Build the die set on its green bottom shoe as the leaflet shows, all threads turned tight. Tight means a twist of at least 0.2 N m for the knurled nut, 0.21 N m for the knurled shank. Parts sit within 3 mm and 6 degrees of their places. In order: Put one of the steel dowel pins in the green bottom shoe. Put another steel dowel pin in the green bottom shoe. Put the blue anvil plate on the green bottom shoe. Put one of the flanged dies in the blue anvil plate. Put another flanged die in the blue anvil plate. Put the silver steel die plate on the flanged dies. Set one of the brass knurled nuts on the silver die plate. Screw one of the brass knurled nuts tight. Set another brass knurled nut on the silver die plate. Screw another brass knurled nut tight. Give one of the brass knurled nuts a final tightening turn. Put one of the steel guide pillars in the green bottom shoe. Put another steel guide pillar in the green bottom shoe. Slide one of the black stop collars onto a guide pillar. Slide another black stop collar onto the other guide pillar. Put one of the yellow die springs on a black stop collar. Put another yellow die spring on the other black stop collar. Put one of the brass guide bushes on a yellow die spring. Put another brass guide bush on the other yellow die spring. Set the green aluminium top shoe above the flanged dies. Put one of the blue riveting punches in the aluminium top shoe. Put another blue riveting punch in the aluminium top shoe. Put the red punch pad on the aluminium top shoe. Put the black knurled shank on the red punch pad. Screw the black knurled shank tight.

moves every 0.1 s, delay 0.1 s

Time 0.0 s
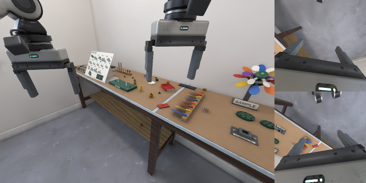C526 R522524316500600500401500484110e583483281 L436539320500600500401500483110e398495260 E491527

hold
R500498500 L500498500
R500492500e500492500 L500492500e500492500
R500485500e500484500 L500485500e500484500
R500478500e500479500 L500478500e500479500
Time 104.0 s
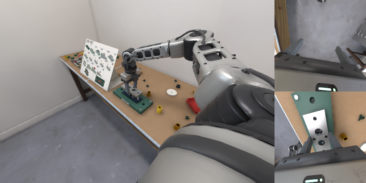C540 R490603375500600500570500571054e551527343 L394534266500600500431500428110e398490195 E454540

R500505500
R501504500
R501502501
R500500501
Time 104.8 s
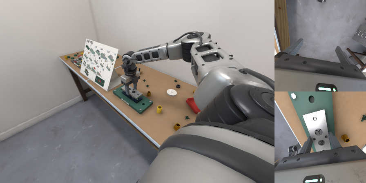C540 R490607375501600499570500571054e550529343 L393534266500600500431500428110e398490195 E454540

R501498497
R502498499
R502498500
R501501501
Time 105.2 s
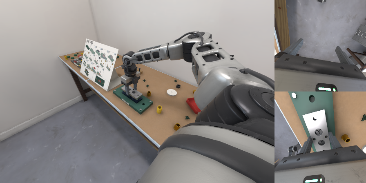C540 R490607375500600500570500571054e551529343 L394534266500600500431500428110e398490195 E454540

R499505500
hold
hold
hold
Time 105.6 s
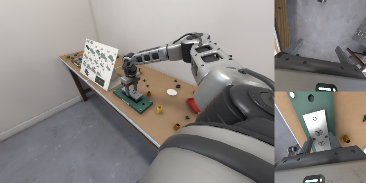C540 R490608375501600500570500571054e550529343 L394534266500600500431500428110e398490195 E454540

R500501499
R500505499
R500507499
R499505499
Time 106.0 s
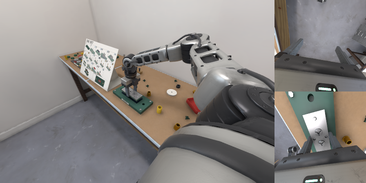C540 R490610375500600500570500571054e550530343 L393534266500600500431500428110e398490195 E454540

R499502499
hold
hold
R500498500500500500500
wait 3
R500500500500500500510
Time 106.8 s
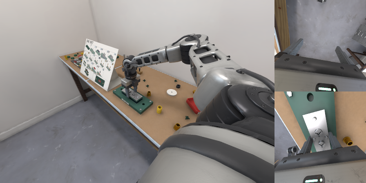C540 R490612375500600500570500571054e549530344 L394534266500600500431500428110e398490195 E454540

R500500500500500500509
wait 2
R500500500
R500492499
R501482499
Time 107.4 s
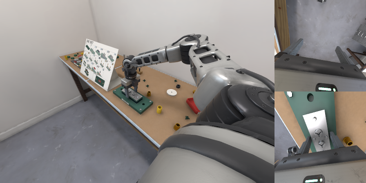C539 R490611375500600500570500571063e550530344 L394534266500600500431500428110e398490195 E454540

R510478498500497499500
R524480496499492499500
R541482493498489499500
R554483491498488498482
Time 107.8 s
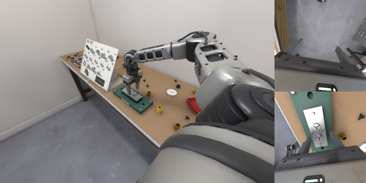C539 R497603374501600499565500576063e560528341 L394534266500600500431500428110e398490195 E454540

R561484489499488498500
R564485489499488498500
R566488489498488498500
R566490489498488498500
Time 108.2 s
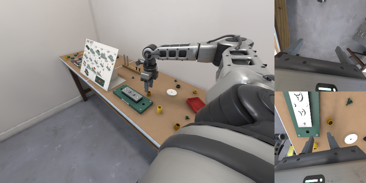C539 R523596369504600498550500587045e583532328 L393534266500600500431500428110e398490195 E454540

R566492488499488497500
R566493489499489497500e534521459
R567495489499489497500e529521458
R567497489499489498500e525517457
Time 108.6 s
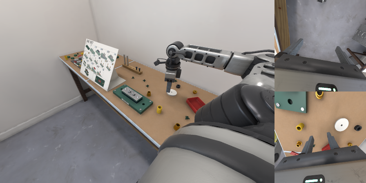C539 R548592365507600498536500593045e595538315 L393534266500600500431500428110e398490195 E454540

R567498489499489497500
R567500489499489497500e517499463
R566501489499488497500e515496463
R567502489500488498500e511498467
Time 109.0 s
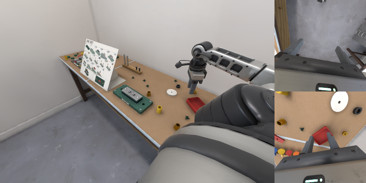C539 R577592360510599498520500598045e605543298 L394534266500600500431500428110e398490195 E454540

R566504489500489498500e508501470
R566506489500489497500e506499474
R565508489500488497500e504499480
R566509490500488498500e503497484
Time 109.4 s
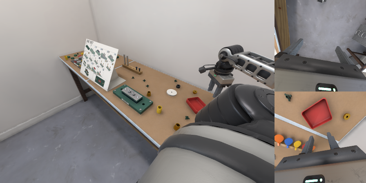C539 R606593355513599500504500600045e609542284 L393534266500600500431500428110e398490195 E454540

R565511490500488498500e502498490
R564513490500488497500e501500495
R564516490501488497500e500502500
R563519491501488498500e498505507
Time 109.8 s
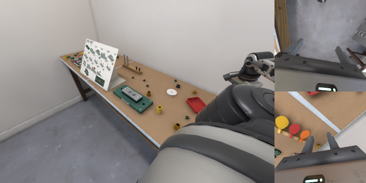C539 R638599350516599503484500599045e610542279 L393533266500600500431500428110e398490195 E454540

R559522492500488498500e496508516
R554523493501488497500e495510521
R541522495501489497500
R526519498501491498500
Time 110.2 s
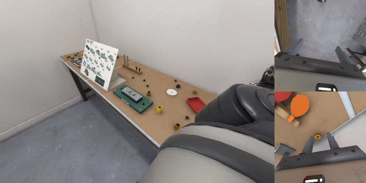C539 R660607346518598506469500595045e608545285 L393534266500600500431500428110e398490195 E454540

R512512501
R503504501500498499500
R500500501
hold
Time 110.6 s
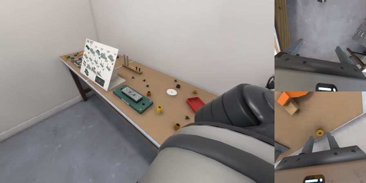C539 R667612345519598508461500592045e606547290 L393534266500600500431500428110e398490195 E454540

hold
hold
hold
R499507500
R499513500
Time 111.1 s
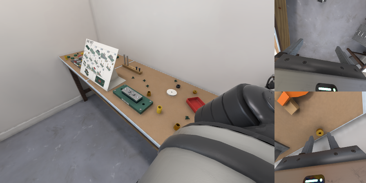C539 R667612346519598508461500592045e606547290 L393534266500600500431500428110e398490195 E454540

R499512500
R499507501
R500503500
hold
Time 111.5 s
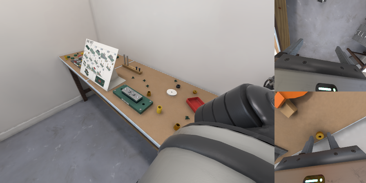C539 R667617346519598508461500592045e606549291 L394534266500600500431500428110e398490195 E454540

hold
R500500500500500500460
R500500500500500500460
R500500500500500500474
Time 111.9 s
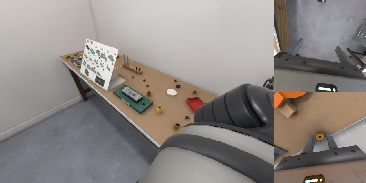C539 R667617346519598508461500592026e606549292 L394534266500600500431500428110e398490195 E454540

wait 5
R500501499
hold
hold
R499489500
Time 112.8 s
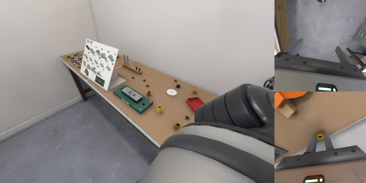C539 R667617346519598508461500592025e606549291 L394534266500600500431500428110e398490195 E454540

R495476501
R481468505
R465468507e508487471
R450473510e506491473
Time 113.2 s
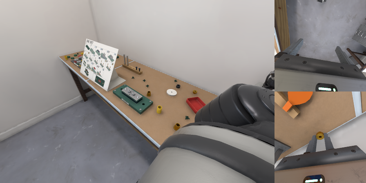C539 R661607347519598508461500592025e608545286 L393534266500600500431500428110e398490195 E454540

R440479513e504492482
R435485515e502494491
R433489515e500499497
R432493515e500498505
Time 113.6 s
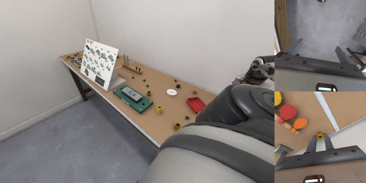C539 R632598353520598508461500592025e610541277 L394534266500600500431500428110e398490195 E454540

R432495515e499498511
R431496515e497502519
R431497516e496500524
R433499515e494499530
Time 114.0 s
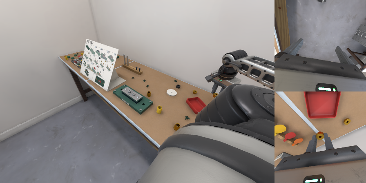C539 R603596359520598508461500592025e609541285 L394534266500600500431500428110e398490195 E454540

R433499514e491500535
R433499515e487497541
R433500515e484494543
R433501514e478493547
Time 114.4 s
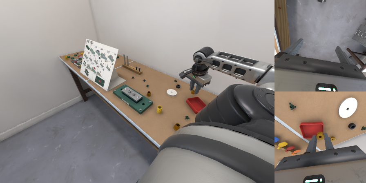C539 R578596365520598508461500592025e606540297 L393534266500600500431500428110e398490195 E454540

R433501514e474491547
R433501515e468488548
R433501515
R433502514
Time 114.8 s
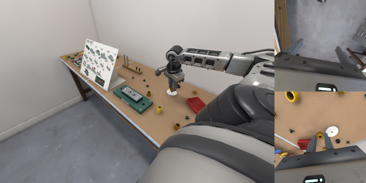C539 R548596371520598508461500592025e594536317 L393534266500600500431500428110e398490195 E454540

R433503514
R433503514
R433502515e441490532
R433502515e437491527
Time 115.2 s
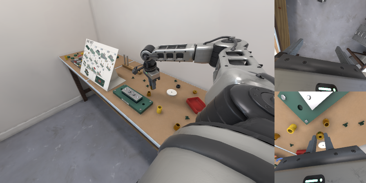C539 R519598377520598507461501592025e573531335 L394534266500600500431500428110e398490195 E454540

R433502515e437496520
R436503513e436500514
R440503512
R454502509
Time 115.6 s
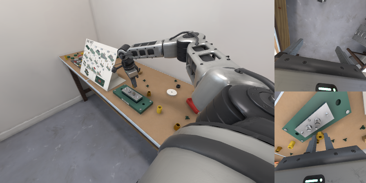C539 R492599383520598508461501592025e546529344 L393534266500600500431500428110e398490195 E454540

R469501506
R485500504
R495500502
hold
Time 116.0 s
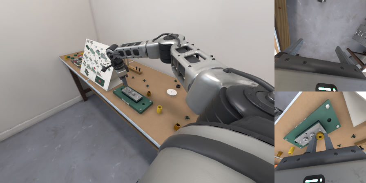C539 R480599386519598508461500592025e530530345 L394533266500600500431500428110e398490195 E454540

hold
R500503500500500501500
R500506500
R500508500499500501500
R500507500
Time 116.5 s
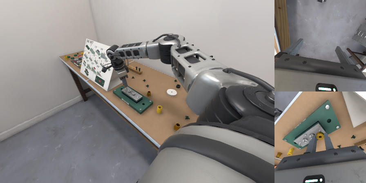C539 R480600386518598508461500592025e530531345 L394533266500600500431500428110e398490195 E454540

R500506500
R500506500
R500505500
R500503500
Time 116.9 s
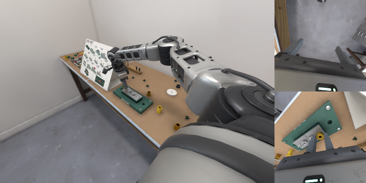C539 R480604386518598507461500592025e530532345 L393533266500600500431500428110e398490195 E454540

hold
hold
R500500500
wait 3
R500500500500500500510
